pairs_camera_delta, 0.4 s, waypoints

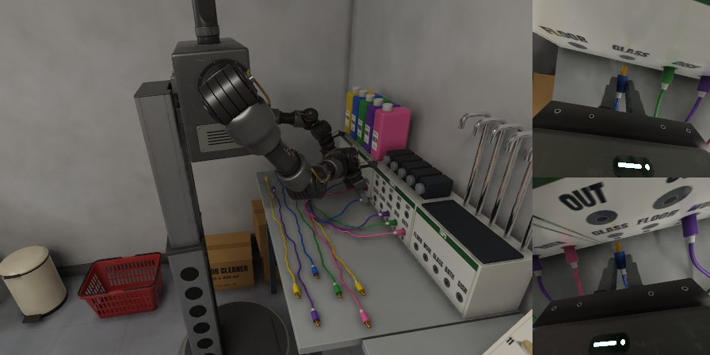R 391 82 1287, 47 76 46, 13 45 -88, 16. L 348 -58 1563, 47 75 46, 13 45 -88, 16. Base. Camera 745, -6 -88 -46

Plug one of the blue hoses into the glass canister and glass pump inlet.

R: position x=+15 y=-1 z=+2 rotation rx=+0.0 ry=+0.2 rz=+0.2 grip=-16 | L: position x=+17 y=-1 z=+2 rotation rx=+0.0 ry=-0.4 rz=-0.1 grip=-16 | base forward=+0 left=+0 turn_left=+0.0
